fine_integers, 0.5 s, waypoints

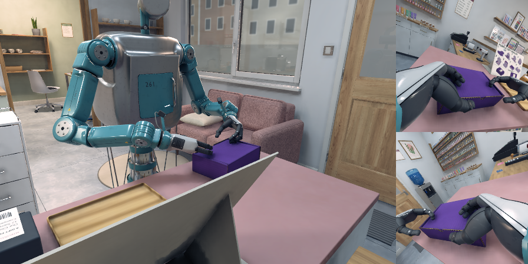R 461 -71 886, -2 91 -42, 100 1 -2, 52, tips 15 13 124, 21 80 126, 6 80 125. L 457 77 886, 1 -91 -42, -100 -2 2, 51, tips 15 -14 124, 21 -80 125, 6 -79 125. Base. Camera 1012 -741 1223, -62 72 -31, 76 65 2
46059,-7086,88639,-15134,-15105,-9464,5167,1506,1337,12448,2128,7997,12572,560,8011,12480,45688,7696,88645,15457,-14894,9694,5082,1517,-1376,12444,2102,-7980,12513,553,-7934,12518,0,0,0

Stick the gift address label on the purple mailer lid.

45355,-9887,93418,-15510,-13771,-8941,2650,1510,2460,12458,2127,6603,12582,387,6716,12572,46613,7978,92850,15103,-16127,9270,3452,1524,-2095,12447,2099,-6998,12518,383,-7035,12525,-4,-2,-2
